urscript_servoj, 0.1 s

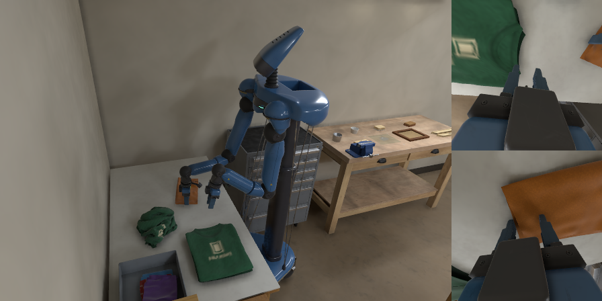R joints -21 17 77 -2 -95 31, 509 -63 16, -1 -4 -100, -18 -98 5, 51. L joints -6 -5 131 -1 -114 5, 406 188 162, 20 0 -98, 0 -100 0, 32. Torso joints 748. Base. Camera 669 1450 1206, -23 -85 -48, -97 25 3
servoj([-0.3621, 0.2962, 1.3378, -0.0401, -1.6553, 0.5359]) # right
rq_move(117) # right
servoj([-0.0975, -0.0931, 2.2815, -0.0213, -1.9907, 0.0878]) # left
rq_move(169) # left
set_torso([0.748])
set_base([0.000, 0.000, 0.0000])

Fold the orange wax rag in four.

servoj([-0.3621, 0.2967, 1.3365, -0.0401, -1.6548, 0.5359]) # right
rq_move(125) # right
set_base([0.000, 0.000, -0.0003])
